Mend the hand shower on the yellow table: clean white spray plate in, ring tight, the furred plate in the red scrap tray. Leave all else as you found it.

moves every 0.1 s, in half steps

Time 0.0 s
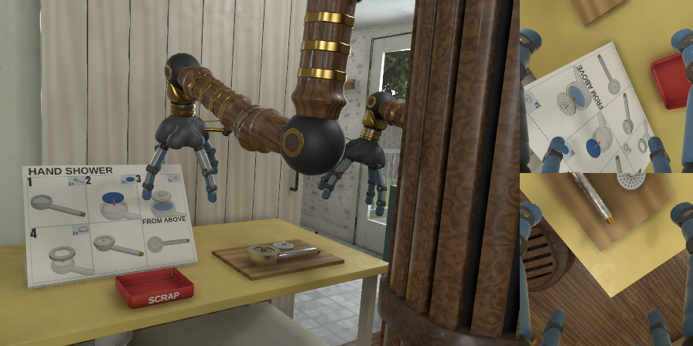C507 R567551552476597502574517565195t500390679i609500679m500609679r391500679e626503458 L449539514498595531576522439195t500610679i610500679m500390679r390500679e519506421

R501498498 L501498498
B502500506
L504498498 B506499521
B511499538
B514499547
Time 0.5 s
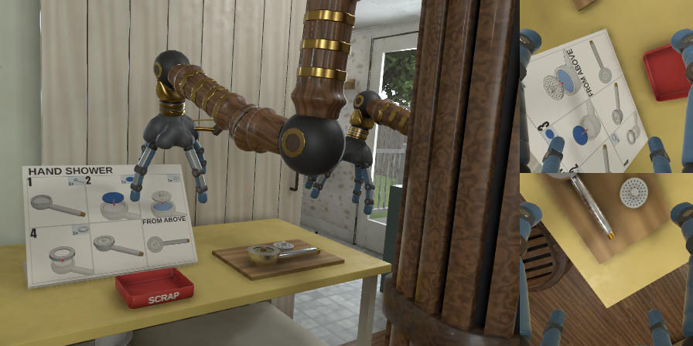C507 R555551553476597500568517571195t500390679i609500679m500609679r391500679e623502463 L441539506495595531581522446195t500610679i610500679m500390679r390500679e518506419

B514499547
B512500539
R504498496 B507500522
hold
hold
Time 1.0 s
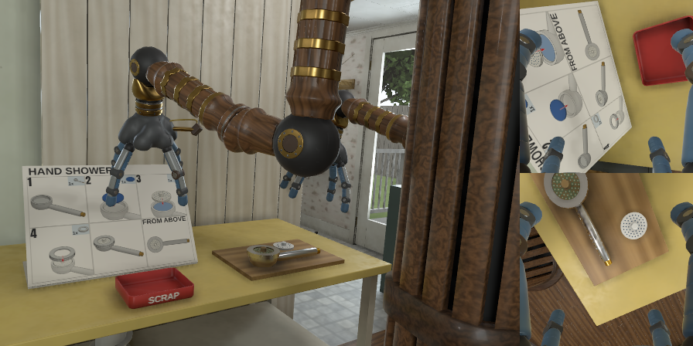C507 R540551554477597498561516577195t500390679i609500679m500609679r391500679e616503472 L431539496493595530586522454195t500610679i610500679m500390679r390500679e517506416

hold
hold
hold
hold
hold
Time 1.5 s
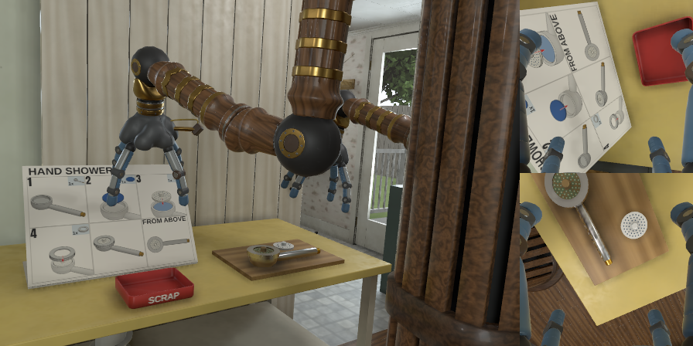C507 R540551554477597498561517577195t500390679i609500679m500609679r391500679e616502472 L431540497492595530586522453195t500610679i610500679m500390679r390500679e517506417

hold
hold
R503502497t500503500i497500500m500497500r503500500 L514500501510506505500t500497500i496500500m500504500r504500500
R502506499500500503500t500509500i491500500m500491500r509500500 L524506506516516510500t500491500i491500500m500509500r509500500
R503508497498498507500t500512500i488500500m500488500r512500500 L533508508517528517500t500488500i488500500m500512500r512500500
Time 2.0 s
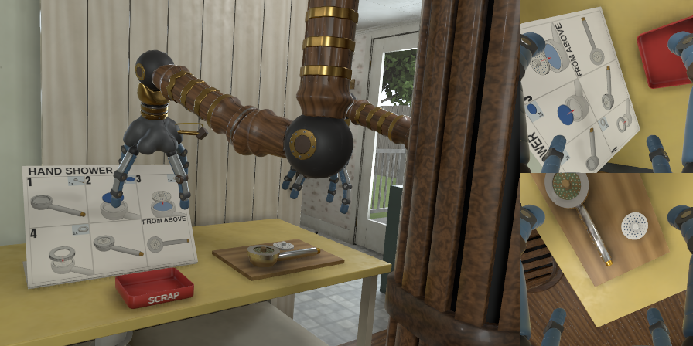C507 R540552554475597497561518577187t500396679i603500679m500603679r397500679e616503471 L435540498491592538580530448187t500604679i603500679m500397679r397500679e521506413

R506508498499498508500t500510500i489500500m500489500r511500500 L539510511516538521500t500490500i489500500m500511500r511500500
R506508498499498511500t500507500i489500500m500489500r511500500 L547512515511550528500t500492500i489500500m500511500r511500500
R504510499498498513500t500505500i489500500m500489500r511500500 L551514516508558533500t500495500i489500500m500511500r511500500
R503512497498498513500t500505500i489500500m500489500r511500500 L554516519506560534500t500495500i489500500m500511500r511500500
R505514496498498513500t500506500i489500500m500489500r511500500 L554516519503560537500t500494500i489500500m500511500r511500500
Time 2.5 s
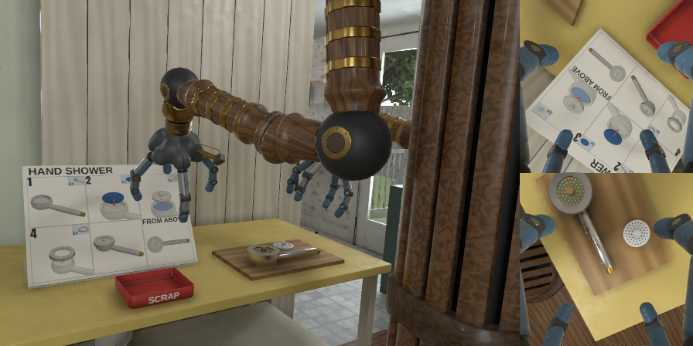C507 R541555553465594495557525578158t500408679i586500679m500586679r414500679e620503470 L448544503488586551532551420159t500592679i586500679m500414679r414500679e531504400

R505514496498498513500t500507500i489500500m500489500r511500500 L555516518502558538500t500493500i489500500m500511500r511500500
R505514496496496514500t500508500i489500500m500489500r511500500 L557516517502558538500t500492500i488500500m500512500r512500500
R503516497498496515500t500509500i489500500m500489500r511500500 L555514518499558538500t500491500i488500500m500512500r512500500
R505516496499498514500t500509500i489500500m500489500r511500500 L555514521496558538500t500491500i488500500m500512500r512500500
R505516496498498513500t500509500i488500500m500488500r512500500 L555516521493558538500t500491500i489500500m500511500r511500500
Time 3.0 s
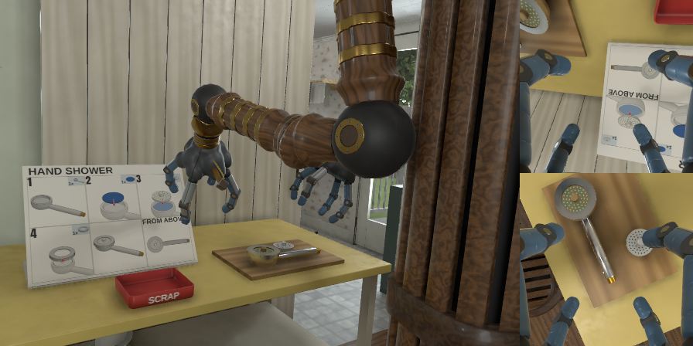C507 R541560553454588491551534579129t500421679i570500679m500570679r430500679e623504468 L463549509488582556464548420128t500579679i569500679m500431679r431500679e535501388

R503518497498498513500t500509500i488500500m500488500r512500500 L554516519492556539500t500491500i495500500m500505500r505500500
R503518497498498513500t500509500i488500500m500488500r512500500 L554516519488556537500t500491500i496500500m500504500r504500500
R505518496498498513500t500510500i488500500m500488500r512500500 L555514521486558536500t500489500
R505518496499498514500t500512500i487500500m500487500r513500500 L555514521485560534500t500499499i494500499m500506499r506500499
R503518495499498514500t500512500i487500500m500487500r513500500 L555516521482560534500t500499500i499500500m500501500r501500500
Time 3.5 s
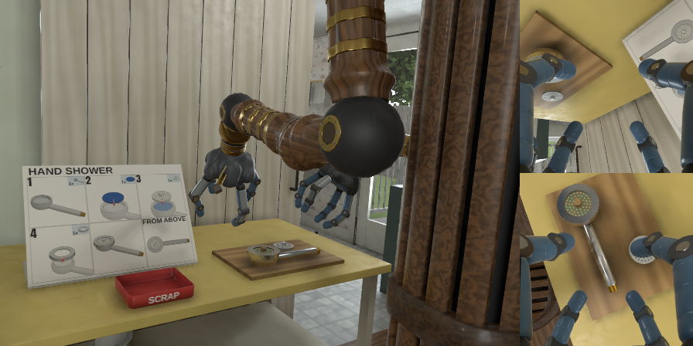C507 R541565552444582488544542579095t500437679i552500679m500552679r448500679e626504467 L478554515489585551413517453110t500568679i562500679m500438679r438500679e530501384

R505514496499498514500t500512500i487500500m500487500r513500500 L555514521479560531500t500499500i499500500m500501500r501500500
R503514497498498513500t500513500i487500500m500487500r513500500 L555514521477560528500t500493500i496500500m500504500r504500500
R503514497498498513500t500513499i487500499m500487499r513500499 L554514522477562525500t500498500i501500500m500499500r499500500
R503514497499498514500t500513499i487500499m500487499r513500499 L554514522476562524500t500498500
R503512497499498514500t500513500i494500500m500494500r506500500 L554514522473564521500m500497500
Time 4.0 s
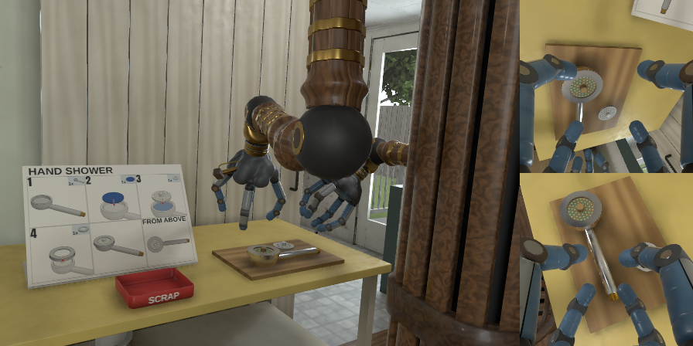C507 R541569551434574486537549579057t500456679i533500679m500533679r467500679e627505466 L493559521492593537402487511107t500564679i562500679m500438679r438500679e522503392

R505510496498498513500t500512500i495500500m500495500r505500500 L554514522470566518500i502500500r498500500
R503510497499498511500t500511500i497500500m500497500r503500500 L551512522471564515500
R503510497499498511500t500501499i494500498m500494498r506500498 L546512519472562511500
R503508497499500511500t500503498i490500497m500490497r510500497 L540510515471554504500
R502506496499500508500t500503500i500500501m500500501r500500501 L534506515472544501500
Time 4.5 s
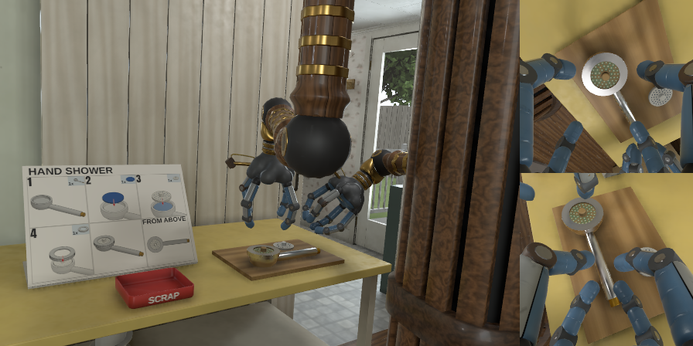C507 R541572551427566484530553579039t500467678i525500677m500525677r475500677e628505466 L506563526497599513427489567107t500564679i563500679m500437679r437500679e519506411

R502506496500498506500t500504500i499500500m500499500r501500500 L527504513475530498500
R500506497t500505499i496500498m500496498r504500498 L519504510478516496500
Rt500501501i503500501m500503501r497500501 L511502504486506496500
Ri504500501m500504501r496500501
L500498497
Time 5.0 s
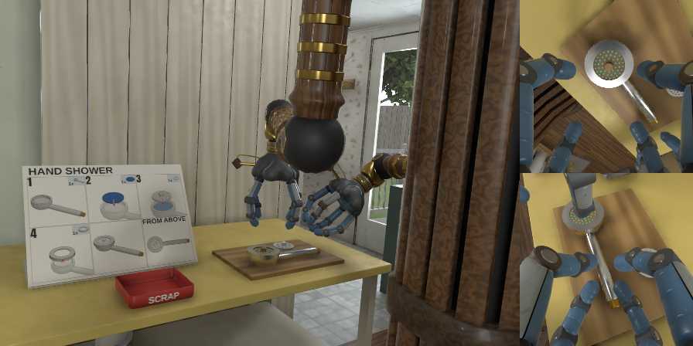C507 R541573551426564483529554579038t500470679i528500678m500528678r472500678e628505467 L510564528500600500435500576107t500564679i563500679m500437679r437500679e519505424

hold
hold
hold
R492518499500502500500 L491520502500510500500
R483540499498504501500 L483542504500520500500
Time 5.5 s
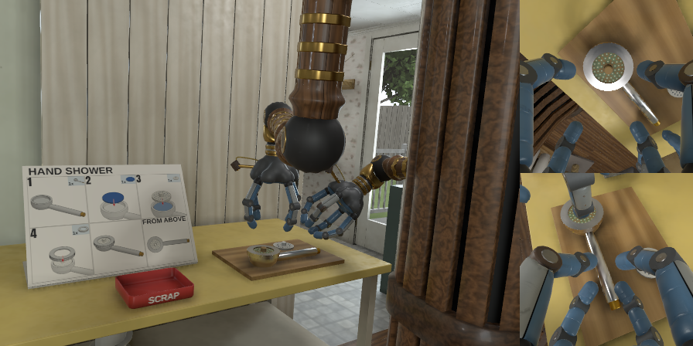C507 R540576551425564483529554579039t500470679i530500679m500530679r470500679e627504467 L508567528500600500439500579107t500564679i563500679m500437679r437500679e519505425

R480552499500506503500 L480558504500524500500
R486554499500506500500 L480566504500526500500
R492546497502504499500 L486566502500520500500
R497532497 L493558501501510502500
R502522496 L499542498503504500500
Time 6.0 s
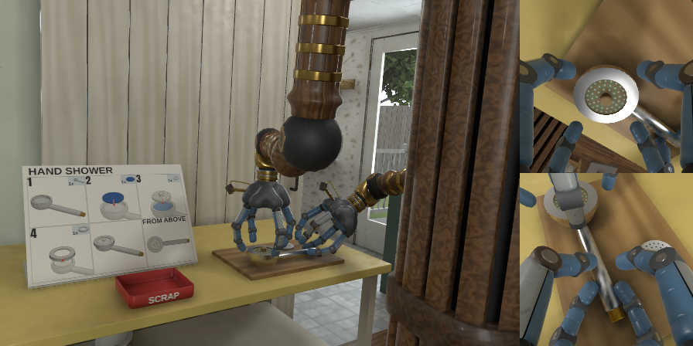C507 R537588551424564486531555578039t500470679i530500679m500530679r470500679e624504470 L504584530500600499454501589107t500564679i563500679m500437679r437500679e519505427

R503516497 L500526497
R502508499 L500512497
hold
Rm498500500
hold
Rm497500500r501502500
hold
L500498497
R502498496m497500500
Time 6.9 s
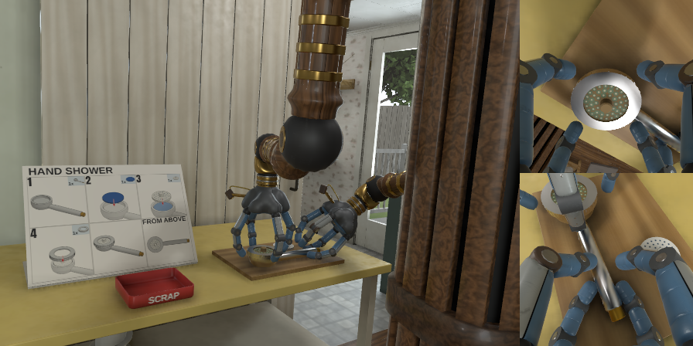C507 R537590551425564486532554578040t500470679i530500679m501530679r470499679e624504471 L504587530500600500454500589107t500564679i563500679m500437679r437500679e519505427

hold
Rm496499500r502502500
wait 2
Lt500494500i495500500m500505500r505500500
Rr502502499 L502498499500498500500t500489500i489500500m500511500r511500500
Lt500488500i488500500m500512500r512500500
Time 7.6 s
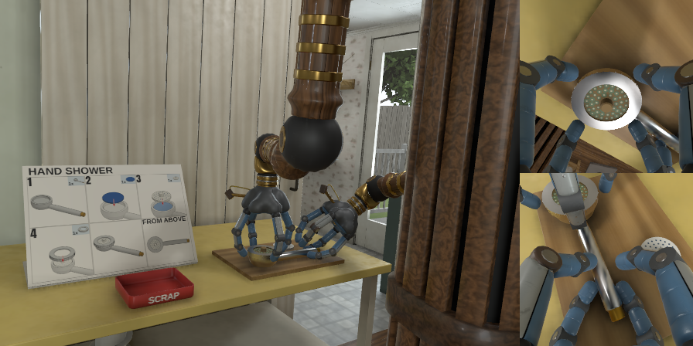C507 R537590551425564486532554578040t500470679i530500679m501530679r470500679e624504471 L504587529500600500453500588094t500556679i557500679m500443679r443500679e519505427

Rm496498500 L500498497500496500500t500489500i488500500m500512500r512500500
L500500497500484500500t500495499i494500499m500506499r507500499
Rm496498499r502502499 L500502497500468500500t500488496i484500495m500517495r517500495
L500502497500442500500t500481493i473498490m498528490r528502490
Rm495498499 L502500499500420500500t500480493i472496490m495530489r530505489
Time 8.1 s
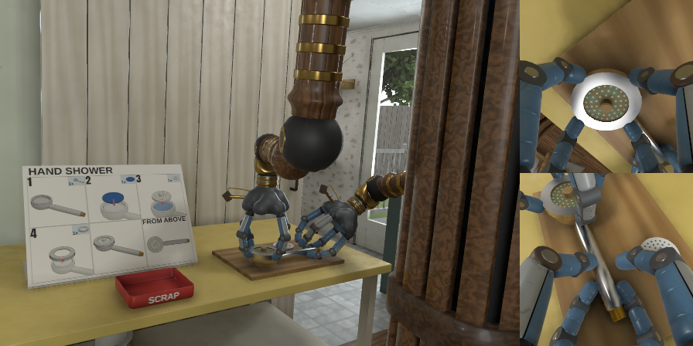C507 R537590551424564486532554578041t500470679i530500679m501531679r470500679e624504471 L504587529501600500427501568085t500551678i552504678m505447679r447495679e519505427

L500498500500408500500i473493490m492530489r529508489
Rm494497499 L500498500501406502500m491529489
Rm494497498 L500498500500406503500i474493491r529508490
Rr502501499 L502498499498408501500i476495492m497529490
L502498499500408500500
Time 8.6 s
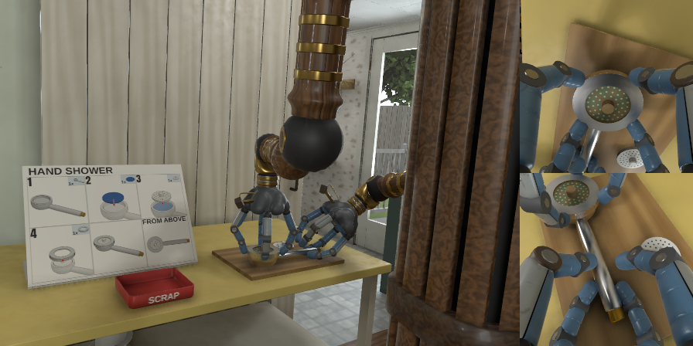C507 R537590551425564486532554578040t500470679i530500679m500530679r470500679e624504471 L504587529500600500401500485085t500552679i549500678m498447678r444500679e519505427

Rm495497499 L500498500500408500500
Rm495497499 L500498500500410500500
Rr503502499 L499498498500410500500
Rm496497499 L500498497500410500500
L500498497500408500500
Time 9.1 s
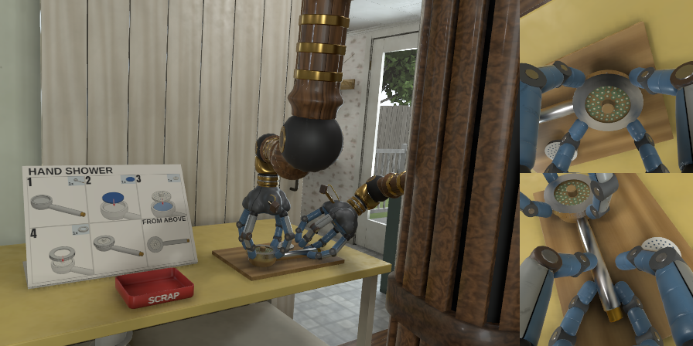C507 R537590551424564486532554578039t500470679i530500679m499529679r470499679e624504471 L504587530500600500449500414085t500552678i549500678m498447678r444500679e519505426

L500498497500408500500
Rr504503499 L499498496499410498500
L499496496499410498500
Rm497498499r504504498 L497496497500410500500
L499498498500410500500
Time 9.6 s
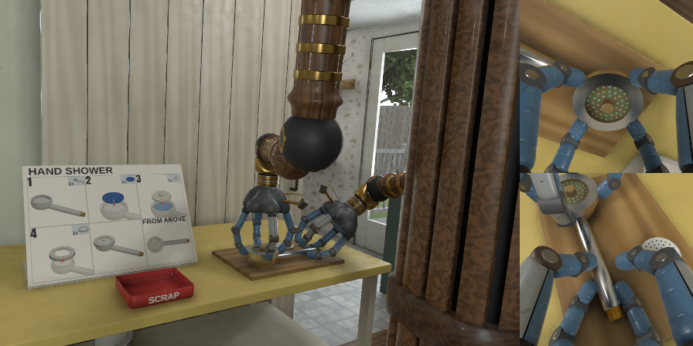C507 R537590551424564486531554578039t500470679i530500679m500529679r470499679e624504471 L504587529500600500535500406085t500552679i549500678m498447678r444500679e519505427

Rr504505498 L500498497500408500500
L500496497500408500500
L499498496500410500500
Rr505505498 L499498498502410499500
L499496498502410499500
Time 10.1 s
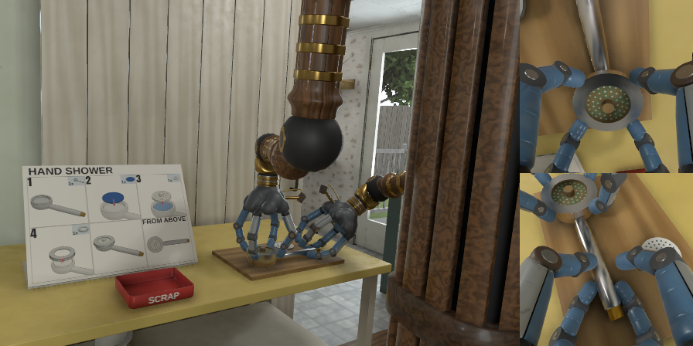C507 R537590551424564486531554578039t500470679i530500679m500529679r470500679e624504471 L504587530500600500595500468085t500552679i549500678m498447678r444500679e519505427

Rm496499499 L500496497500410500500
L500498497500408500500
L500498497500408500500t499480493i478496493r532504489
L500498497500410500500
L500498497500410500500
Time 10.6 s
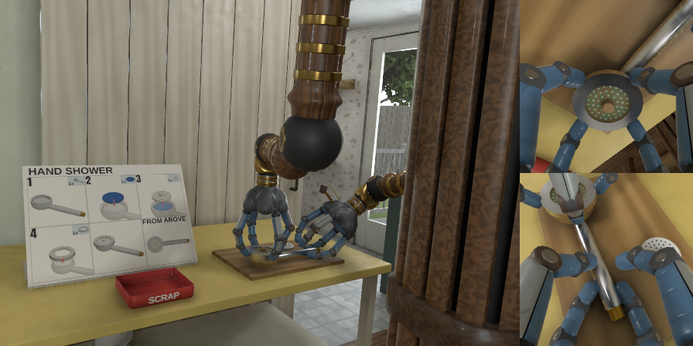C507 R537590551424564486531554578040t500470679i530500679m500530679r470500679e624504471 L504587529500600499584500554085t500552678i549500678m498447678r444500679e519505427

L502498499501410502500
L502498499501410502500
Rm496497498 L502498499500410500500
Rr505503498 L502498499500420500500
L502498499501456502500
